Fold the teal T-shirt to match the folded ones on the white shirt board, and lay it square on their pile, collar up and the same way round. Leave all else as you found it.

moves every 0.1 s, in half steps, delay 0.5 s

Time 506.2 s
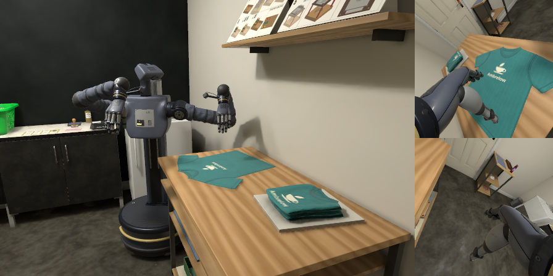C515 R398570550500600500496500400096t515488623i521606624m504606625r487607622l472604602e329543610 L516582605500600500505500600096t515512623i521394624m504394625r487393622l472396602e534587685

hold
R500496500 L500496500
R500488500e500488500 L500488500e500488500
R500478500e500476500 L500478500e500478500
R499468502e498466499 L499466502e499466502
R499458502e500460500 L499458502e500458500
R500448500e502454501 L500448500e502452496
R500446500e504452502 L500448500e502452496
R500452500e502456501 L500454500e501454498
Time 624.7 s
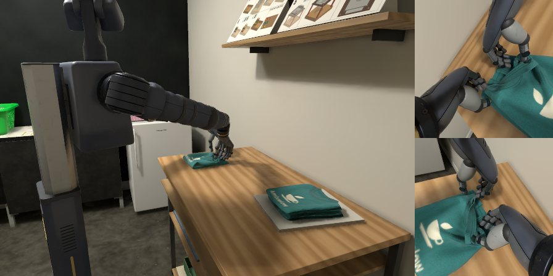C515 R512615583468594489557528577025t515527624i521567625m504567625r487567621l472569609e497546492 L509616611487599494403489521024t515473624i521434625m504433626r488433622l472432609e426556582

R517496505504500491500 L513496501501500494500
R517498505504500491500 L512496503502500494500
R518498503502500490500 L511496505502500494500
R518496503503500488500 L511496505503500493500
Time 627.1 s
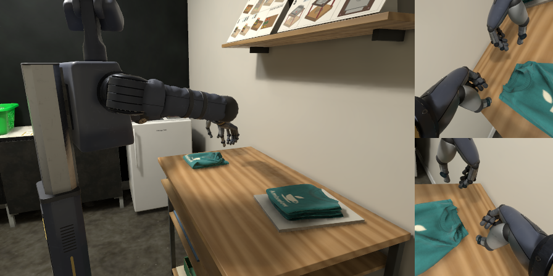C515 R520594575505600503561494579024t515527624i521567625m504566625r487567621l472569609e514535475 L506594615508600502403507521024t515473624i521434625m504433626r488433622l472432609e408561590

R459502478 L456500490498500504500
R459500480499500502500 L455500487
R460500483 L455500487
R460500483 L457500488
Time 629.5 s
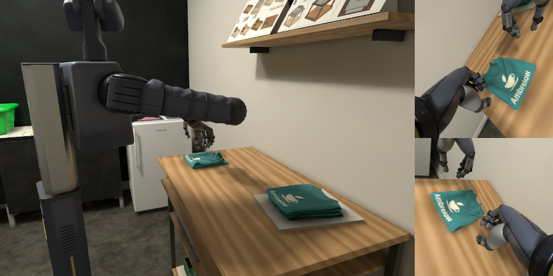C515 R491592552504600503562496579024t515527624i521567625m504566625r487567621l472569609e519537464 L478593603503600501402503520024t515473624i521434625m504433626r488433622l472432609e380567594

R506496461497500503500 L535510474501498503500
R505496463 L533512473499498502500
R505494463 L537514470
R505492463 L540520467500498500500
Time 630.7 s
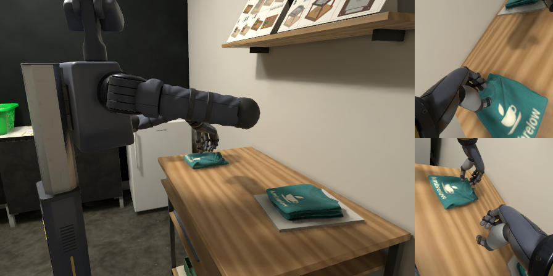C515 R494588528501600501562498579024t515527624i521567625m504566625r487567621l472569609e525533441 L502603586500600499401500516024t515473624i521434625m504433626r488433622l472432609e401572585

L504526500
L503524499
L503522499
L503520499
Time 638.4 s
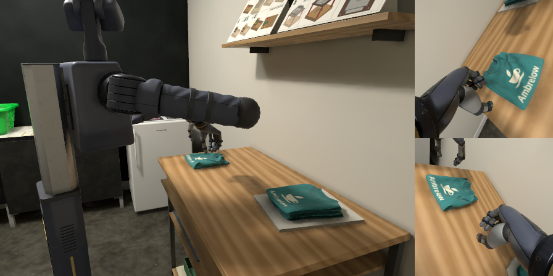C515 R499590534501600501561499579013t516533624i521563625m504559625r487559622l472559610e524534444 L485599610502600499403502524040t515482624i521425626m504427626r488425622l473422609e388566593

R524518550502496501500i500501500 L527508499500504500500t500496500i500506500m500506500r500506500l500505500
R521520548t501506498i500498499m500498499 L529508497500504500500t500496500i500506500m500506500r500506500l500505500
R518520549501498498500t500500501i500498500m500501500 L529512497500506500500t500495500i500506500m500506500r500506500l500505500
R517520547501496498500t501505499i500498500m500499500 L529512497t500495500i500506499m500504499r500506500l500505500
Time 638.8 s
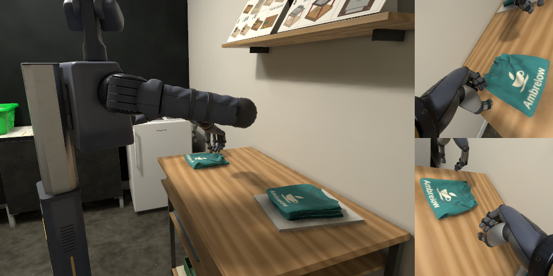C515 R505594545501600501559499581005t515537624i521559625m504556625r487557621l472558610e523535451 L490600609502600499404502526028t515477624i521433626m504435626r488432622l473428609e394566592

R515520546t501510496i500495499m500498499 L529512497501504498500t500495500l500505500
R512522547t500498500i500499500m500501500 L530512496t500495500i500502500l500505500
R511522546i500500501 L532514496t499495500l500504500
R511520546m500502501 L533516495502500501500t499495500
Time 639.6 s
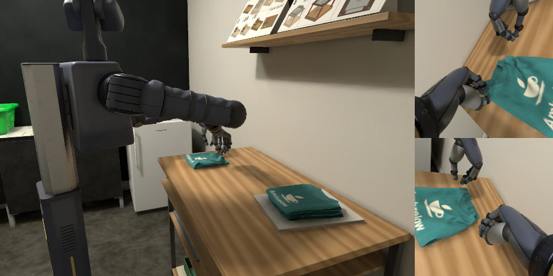C515 R512603566501600501556499583000t515541623i521556625m504555625r487557621l472558610e517539467 L503606608502600499405502532007t515466624i521444626m504444625r488444622l472440609e408564588

R503520514 L510516498
R500520504 L504516500m500499500
R499518502 L502516501t500501500
R500518500 L500516500
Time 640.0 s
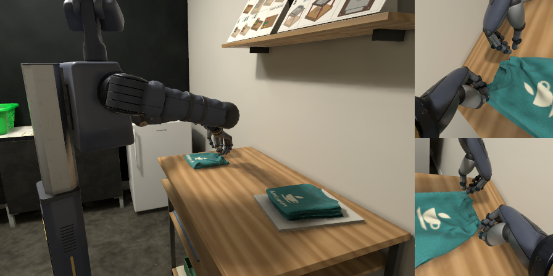C515 R514607574501600501556499583003t515538624i521556626m504556625r487557621l472558610e512541475 L509609607502600499405502532000t515459623i521447625m504446625r488444622l472441609e415563585

R500518500 L500514500
R500516500 L500514500
R500516500 L501514498
R501516498 L501514498
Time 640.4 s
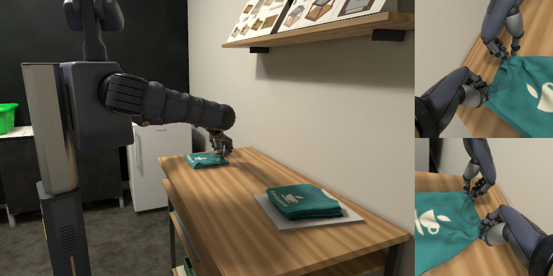C515 R515612576501600501556499583003t515538624i521556626m504556625r487557621l472558610e510544477 L510613607502600500405502532002t515462624i521444626m504444626r488444622l472441609e417563584

R501514498 L500512500
R500512500 L500512500
R500510500 L498510499
R500510500 L498510499
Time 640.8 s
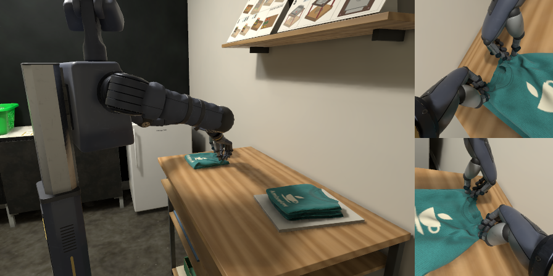C515 R515615576501600501556498583003t515538624i521556626m504556625r487557621l472558610e509545477 L511616607502600500405502532003t515462624i521444626m504444625r488444622l472441609e417564583

hold
hold
hold
R498504499 L500504500
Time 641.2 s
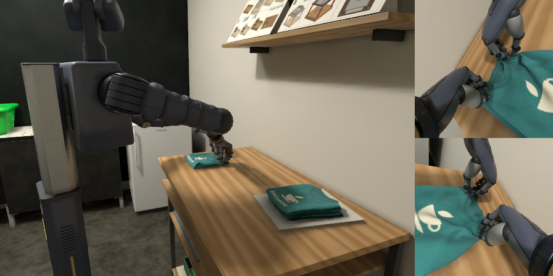C515 R515618576501600501556498583003t515538624i521556626m504556625r487557621l472558610e508547478 L511618607502600500405502532003t515462624i521444626m504444625r488444622l472441609e418564582

R498506499 L500506500
R500508500 L500508500
R500508500 L500508500
Rt500499501
R500506500 Lt501500501
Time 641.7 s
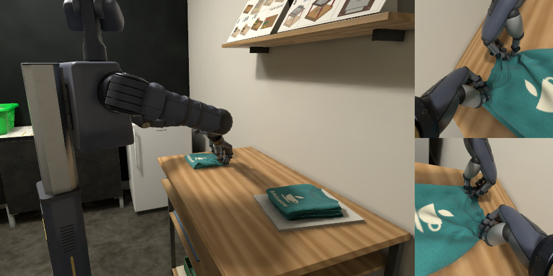C515 R515619576501600501556498583003t515538624i521556626m504556625r487557621l472558610e508547478 L510619607502600500405502532003t515462624i521444626m504444625r488444622l472441609e418564582

hold
hold
Ri500501500
L498506504
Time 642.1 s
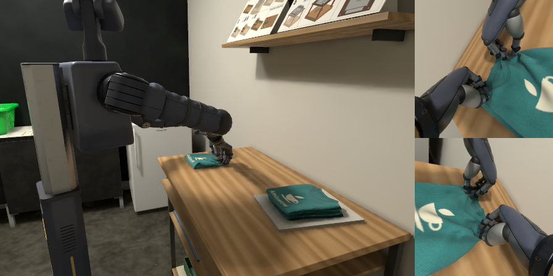C515 R515620576501600502556498583003t515538624i521556625m504556625r487557621l472558610e508548478 L510620607502600500405502531003t515462624i521444626m504444625r488444622l472441609e418564582

R500504500 L498506506
Rt500500499 L497504507t501501500
L496504509i500500499
R502504501 L494506513
L496504514
L496504514t499502500
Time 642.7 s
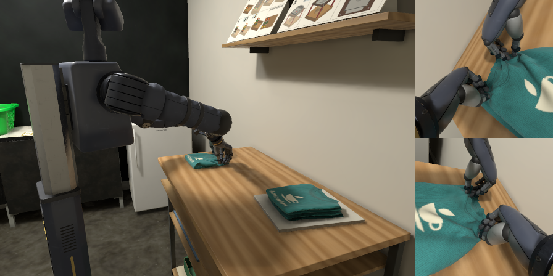C515 R515620576501600502556498583003t515537625i521556625m504556625r487557621l472558610e508548478 L510620607502600500405502532002t515461625i521444626m504444625r488444622l472441609e418564582

L494504513
R503502499t500501500 L494502513t498503500
L496502514
L497502512t498503500
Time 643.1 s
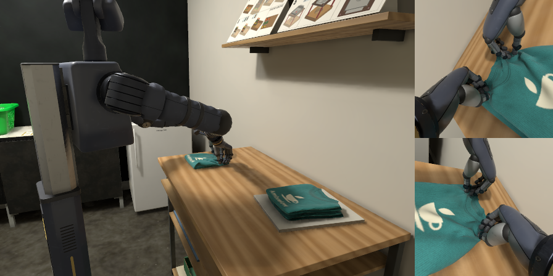C515 R515620576501600502556498583003t515537624i521556625m504556625r487557621l472558610e508548478 L510620609502600500405502532002t516461624i521444625m504444625r488444622l472441609e419563582

L497502507i500500501
Lt500497499i500501500m500501499r500505500l500505500
Rt500500501 Lt501490498i500503499m500503499
Lt502484495i499507497m500504498
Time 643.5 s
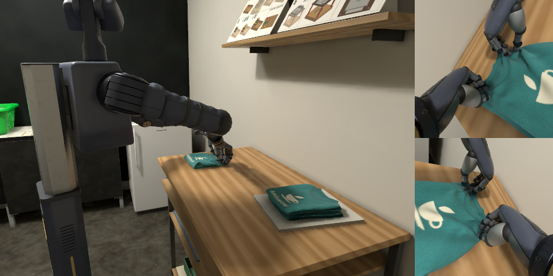C515 R515620576501600502556498583003t515538624i521556625m504556625r487557621l472558610e508548478 L509620611502600500405502532003t516462624i521444625m504444625r488444622l472441609e419562583

hold
Lt501493497r500501500l500501500
Lt501497499i500503499m500501500l500501500
R500500500t499499500 L502498501t501501500i500502499
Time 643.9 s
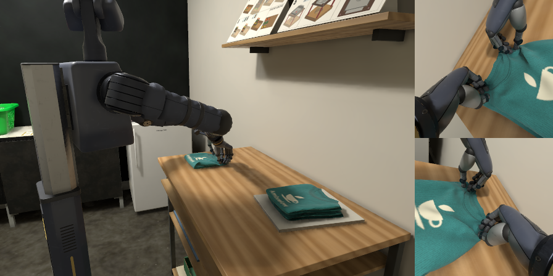C515 R515620576501600502556498583003t515538624i521556625m504556625r487557621l472558610e508548478 L508620612502600500405502532002t515461623i521444625m504445625r488446622l472444609e419562583

R502494501 L501494503t500502501i500501500m500500501
R503488499t499499499 L501488503t500502501m500499501
R501484498 L499484502t500502501
R501482498t500500499 L499480502t500502501i500501500r500501500l500501500
R501480498t501500500 L499480502
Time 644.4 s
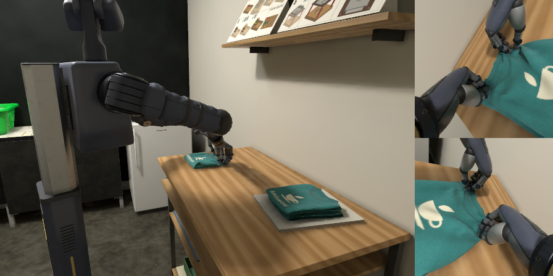C515 R515620576501600501556498583003t515538625i521556625m504556625r487557621l472558610e508548478 L509620612502600500405502532000t515455622i521445625m504448624r488449622l472447609e419562583

R501478498 L500478500t500505501i500499500m500498500r500494500l500494500
R501478498 L500478500
R499478497 L497476501l500495500
R497476497 L496474500498498499500
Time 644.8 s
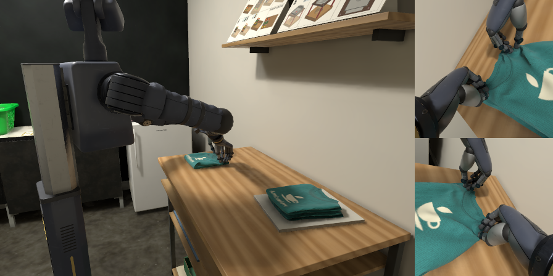C515 R515617576501600501556498583004t514537624i521556625m504556625r487557621l472558610e509546477 L508617613502600500405502532000t515457623i521445625m504447625r488449622l472447609e418562584

R492472492503502499500 L487472499497496497500
R485470485505504498500 L475472498498496495500
R475468476504504495500 L460470498498496495500e440516522
R466468472504502495500 L450468496498496495500
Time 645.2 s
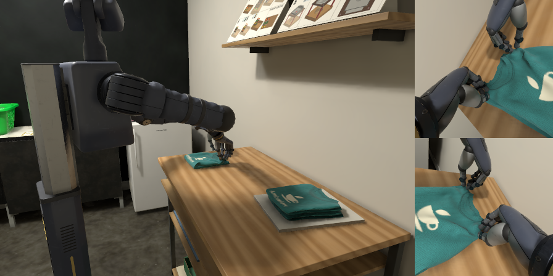C515 R515612575501600501556498583004t515538624i521556625m504556625r487557621l472558610e511544476 L508612613502600500405502531002t515462624i521444625m504445625r488444622l472442609e417561585

R461470470503502497500 L441470494498496495500
R459474469503504497500 L439474495498496495500
R458480471505504498500 L440482493498496495500
R461490474503504497500 L444490493498496495500
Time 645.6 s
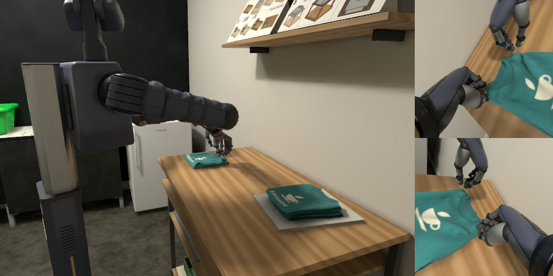C515 R512606572503600504558495581004t515538624i521556625m504556625r487557621l472558610e514541473 L503606613505600499404505529003t515462624i521444625m504445625r488443622l472442609e408563588

R462498477503502497500 L449496491498496495500
R462500481503502497500 L454498491498496495500
R462500481503504497500 L455500489498496495500
R461500483503504497500e494520499 L455500487497496497500
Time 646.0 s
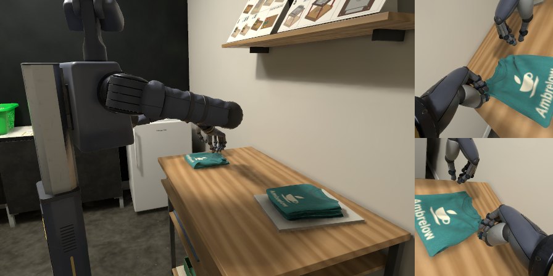C515 R504600566506600508560490580004t515538624i521556625m504556625r487557621l472558610e516540468 L491601612509600498404509525003t515462624i521444625m504445625r488443622l472442609e392567592

R463502484503502497500e493518501 L458500486498498495500
R464502487503502497500 L461500485498498495500
R466500488503502497500 L463502486499498497500
R467500490503502497500 L466502488499496497500
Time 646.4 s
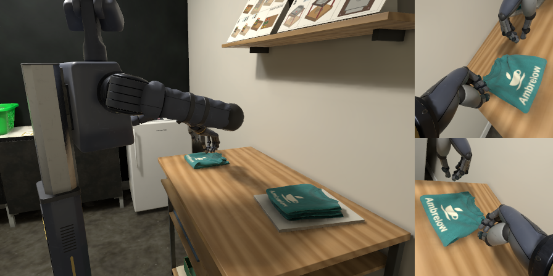C515 R496600562508599511561487578004t515538624i521556625m504556625r487557621l472558610e516542467 L481600609513599497403514522003t515462624i521444625m504445625r488443622l472442609e379569592

R469500491503502497500 L469500486500496496500
R472500490 L471500487500498496500
R475500491503502499500 L473500486499498497500
R476500494 L477500488
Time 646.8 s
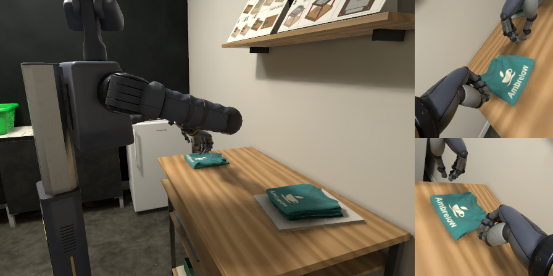C515 R488600559511599513562483576004t515538624i521556625m504556625r487557621l472558610e515545468 L472600607517599497404517520003t515462624i521444625m504445625r488443622l472442609e368570590

R482500497501500498500 L484500491498500499500
R492500499501500498500 L493500497
hold
hold
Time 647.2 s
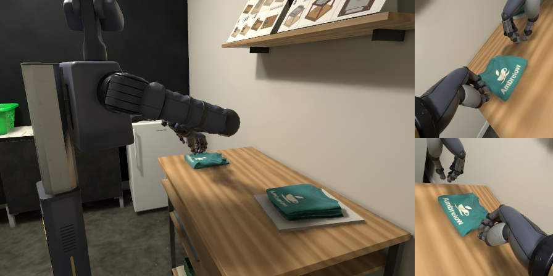C515 R482600557512598515563480575004t515538624i521556625m504556625r487557621l472558610e513547469 L466600604520598497404520518003t515462624i521444625m504445625r488443622l472442609e359569589

hold
hold
Re500506500 L500498500e499504502
Re502510501 Le498510504
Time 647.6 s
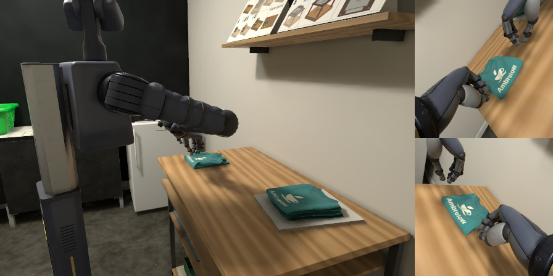C515 R480600557513598516563479575004t515538624i521556625m504556625r487557621l472558610e512547470 L464600603520598496404520518003t515462624i521444625m504445625r488443622l472442609e356569588

Re504512502 Le498514506
Re505512504 L500498500e499518508
R500496500e505514504 Le500520509
Re505518504 Le500524509
Re505518504 Le502526510
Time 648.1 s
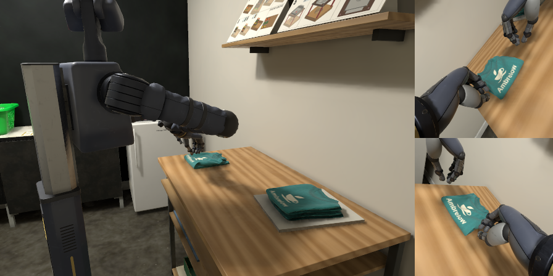C515 R480600557513598516563479575004t515538624i521556625m504556625r487557621l472558610e513548470 L464600603520598496404520518003t515462624i521444625m504445625r488443622l472442609e357570589

Re505520504 Le502528510
Re505518504 Le502526510
Re505518504 Le502526510
R500500500e505518504 Le504526511
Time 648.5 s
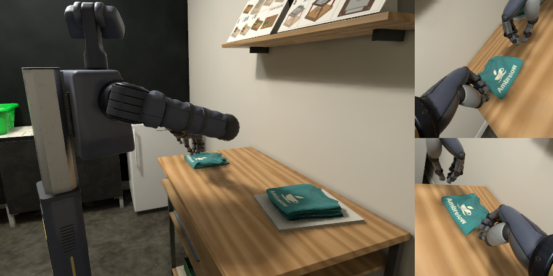C515 R480600557513598516563479575004t515538624i521556625m504556625r487557621l472558610e514552471 L463600603520598496404520518003t515462624i521444625m504445625r488443622l472442609e357574591

Re503520503 Le504526511
R500500500e503516503 L501500498e503522508
Re501512503 Le502518505
Re501508503 L500502500e501512503
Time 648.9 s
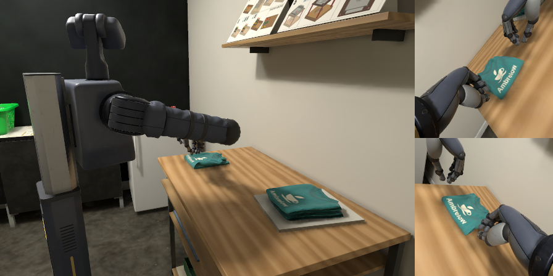C515 R480600557513598516563479575004t515538624i521556625m504556625r487557621l472558610e515556472 L463600603520598496404520518003t515462624i521444625m504445625r488443622l472442609e358580593

Le499508502
hold
hold
hold
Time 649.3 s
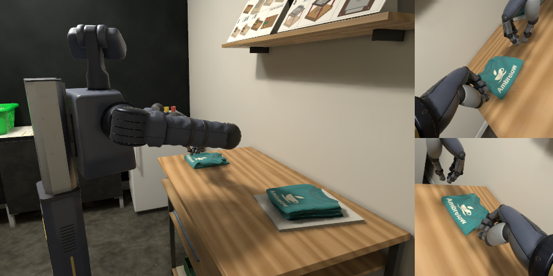C515 R480600557513598516563479575004t515538624i521556625m504556625r487557621l472558610e515559472 L464600603520598496404520518003t515462624i521444625m504445625r488443622l472442609e359584595

R500504504499502502500t500498500i500502500m500502500r500502500l501502500 L502502496t500502500i500498500m500497500r500498500l500497500
R500508509499504502500t500490500i500510500m500511500r500510500l500507500 L505506493499498502500t500511500i500489500m500489500r500492499l500492500
R502508512498506504500t500487500i500512500m500513500r500512500l500512500 L506508492498498504500t500513500i500487500m500487500r500492499l500488500
R501510513500506504500t500490500 L506508492497498503500r500490500
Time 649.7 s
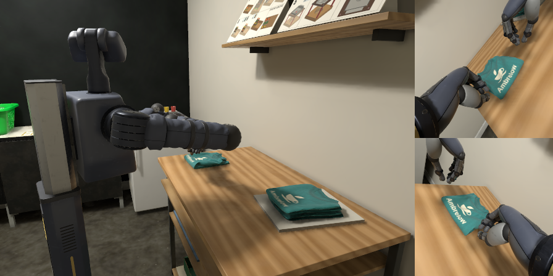C515 R480600557513598516563479575004t515538624i521556625m504556625r487557621l472558610e515560472 L464600603520598496404520518003t515462624i521444625m504445625r488443622l472442609e359585595

R501510513500508504500l500506500 L507508490497500503500l500494500
R501512513500508504500 L507510490498500504500
R502512516499508506500 L507512490498498506500
R500514515499508506500 L507514490498498506500
R501514513499510506500 L508514491496498505500
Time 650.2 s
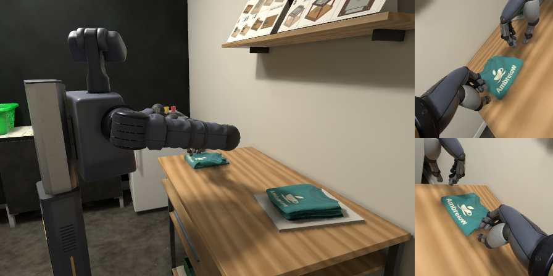C515 R480601559512598515566481573024t515528624i521566625m504567625r487567621l472567610e514561474 L464601601518598495403519517024t515473624i521433625m504434625r488436621l472432609e360586595

R503514514499510506500 L508516491496498505500
R502516512499510506500 L508516492498498506500
R502518510499510506500 L505516493498498506500
R501518507500510504500 L504516495498498506500
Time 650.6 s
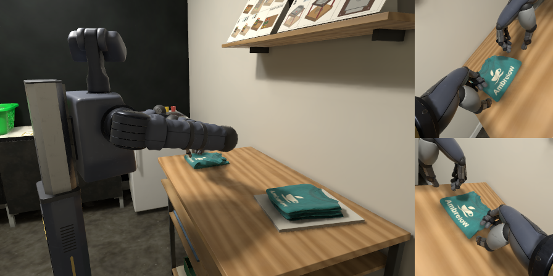C515 R480604562509599514571484569029t515525624i521569625m504569625r487569621l472571610e512563477 L466604599515599494403516515029t515476624i521431625m504431625r488431622l472429609e362587595

R500516504501506503500 L503518497
R501518503 L503518497499500502500
R501518503 L503520497
R501520503 L503518499
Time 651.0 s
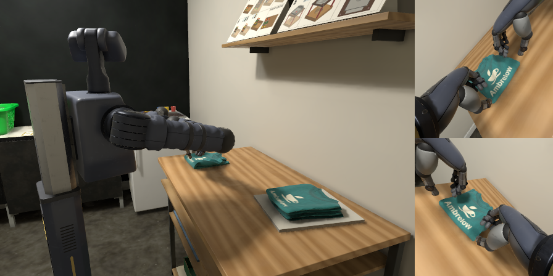C515 R480607565505599513576488563029t515525624i521569625m504569625r487569621l472571610e510565479 L467607597512599491402513514029t515476624i521431625m504431625r488431622l472429609e365588594

R499520502 L501518498
R500518500 L501518498
R502516501 L503518499
R502516501 L502516501
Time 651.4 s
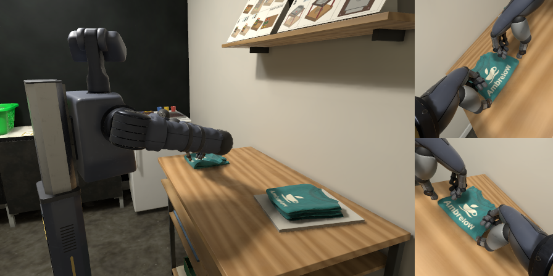C515 R481611566504599513579489561029t515525624i521569625m504569625r487569621l472571610e509567480 L468611597509599490401511513029t515476624i521431625m504431625r488431622l472429609e366590594

R502516501 L500516500
R500516500 L501516498
R500514500499502502500 L501514498
R500512500 L500510500
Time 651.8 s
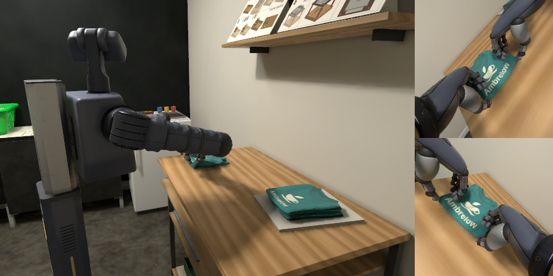C515 R481616566504599513579489561029t515525624i521569625m504569625r487569621l472571610e508569480 L468615596509599490401511513029t515476624i521431625m504431625r488431622l472429609e365591593

R500510500500500500500 L500510500
hold
R501504498
Rm501500500e500510496
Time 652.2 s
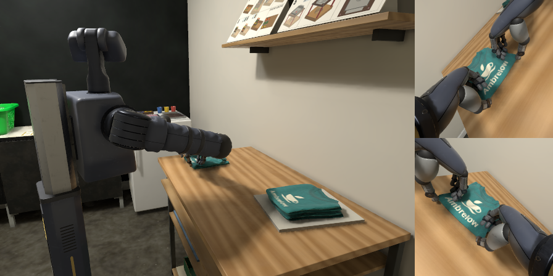C515 R481619566503599513579490560029t515525624i521568625m504569625r487569621l472571610e508570479 L468619596509599490401511513029t515476624i521431625m504431625r488431622l472429609e365592592

Ri500501500
hold
Lm500500501
R500504500 L500502500
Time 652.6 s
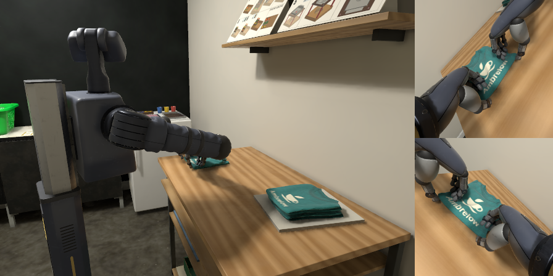C515 R481620566503599513579489560029t515525624i521568625m504569625r487569621l472571610e508571479 L468620596509599490401511513029t515476624i521431625m504431625r488431622l472429609e365593592

R500506500r501501500 L500504500
R500508500m499500501 L500506500
R500508500 L500508500m500499500
R500508500
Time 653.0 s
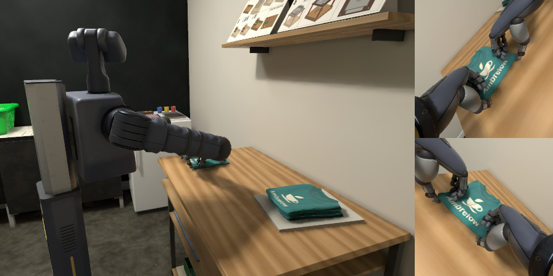C515 R481620566503599513579489560029t515525624i521569625m505569625r487569621l472571610e508572479 L468620596509599490401511513029t515476624i521431625m504431625r488431622l472429609e365593592

Rr499499500
hold
Li501500501
hold
R501508498500500500500t500504500i500496500m500495500r500495500l500494500 L500504500498500499500t500495500i500504500m500504500r500505500l501505500
